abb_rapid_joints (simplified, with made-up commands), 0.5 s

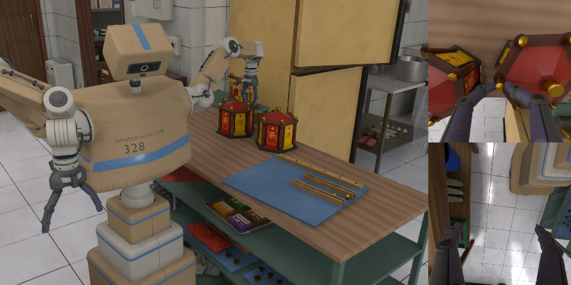R joints -5 139 19 129 -58 38 63, 289 -372 189, 0 0 -100, 0 100 0, 126, tips 0 -74 146, 0 74 147. L joints 35 132 -98 56 -58 60 28, -117 746 175, 0 0 -100, -100 3 0, 12, tips 0 15 146, 0 -13 146. Torso joints 375. Base. Camera 1220 -751 790, -67 63 -38, 68 73 1
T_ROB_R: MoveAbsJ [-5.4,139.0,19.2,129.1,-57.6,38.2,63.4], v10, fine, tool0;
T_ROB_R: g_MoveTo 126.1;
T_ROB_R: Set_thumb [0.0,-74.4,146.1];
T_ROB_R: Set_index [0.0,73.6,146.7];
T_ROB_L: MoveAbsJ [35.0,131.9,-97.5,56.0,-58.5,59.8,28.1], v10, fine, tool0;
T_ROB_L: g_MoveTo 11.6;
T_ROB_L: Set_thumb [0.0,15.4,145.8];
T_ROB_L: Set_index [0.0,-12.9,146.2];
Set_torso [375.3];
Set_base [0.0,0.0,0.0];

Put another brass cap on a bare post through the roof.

T_ROB_L: MoveAbsJ [36.8,132.5,-96.9,58.2,-59.0,57.1,28.6], v20, fine, tool0;
T_ROB_L: g_MoveTo 0.0;
T_ROB_L: Set_thumb [0.0,6.9,142.7];
T_ROB_L: Set_index [0.0,-0.9,141.2];
